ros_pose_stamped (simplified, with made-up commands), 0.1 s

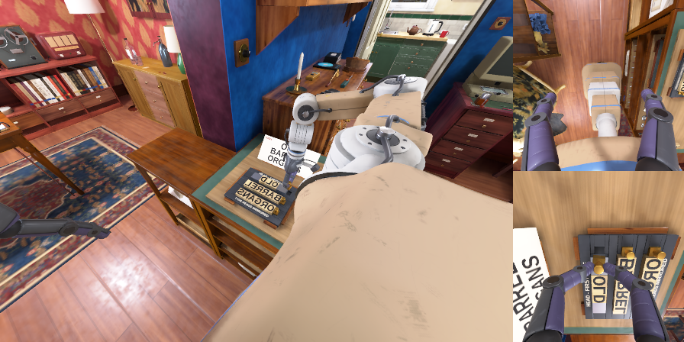R 186 -525 89, 1 0 -100, 6 100 0, 11, tips 0 -14 145, 0 14 145. L 346 30 339, 0 0 -100, 0 -100 0, 126, tips 0 75 146, 0 -74 147. Base. Head -58 45. Camera 60 -72 610, 37 -60 -71, -85 -53 0
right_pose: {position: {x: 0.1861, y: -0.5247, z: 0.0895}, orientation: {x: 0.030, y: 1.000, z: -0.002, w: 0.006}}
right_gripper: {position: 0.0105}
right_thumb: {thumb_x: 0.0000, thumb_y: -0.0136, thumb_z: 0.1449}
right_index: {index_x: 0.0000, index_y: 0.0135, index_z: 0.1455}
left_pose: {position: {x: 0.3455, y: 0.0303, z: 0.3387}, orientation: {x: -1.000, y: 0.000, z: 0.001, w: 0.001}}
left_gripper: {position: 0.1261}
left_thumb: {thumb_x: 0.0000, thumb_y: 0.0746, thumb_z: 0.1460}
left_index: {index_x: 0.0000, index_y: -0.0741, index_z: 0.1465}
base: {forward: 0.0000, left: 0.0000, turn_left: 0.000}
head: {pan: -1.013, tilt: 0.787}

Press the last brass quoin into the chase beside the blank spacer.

right_pose: {position: {x: 0.1777, y: -0.5222, z: 0.0808}, orientation: {x: 0.004, y: 1.000, z: -0.001, w: 0.005}}
right_gripper: {position: 0.0000}
right_thumb: {thumb_x: 0.0000, thumb_y: -0.0071, thumb_z: 0.1422}
right_index: {index_x: 0.0000, index_y: 0.0031, index_z: 0.1412}
base: {forward: 0.0002, left: 0.0000, turn_left: 0.000}
